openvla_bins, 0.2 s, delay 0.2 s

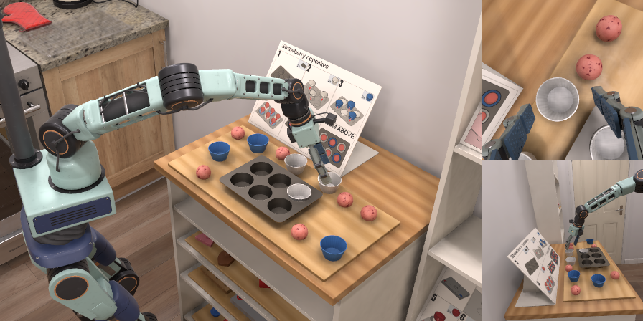R 242 23 1767, 42 74 53, -5 60 -80, 83. Camera 1180, -1 -80 -60

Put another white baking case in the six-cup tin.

130 129 129 128 129 128 153
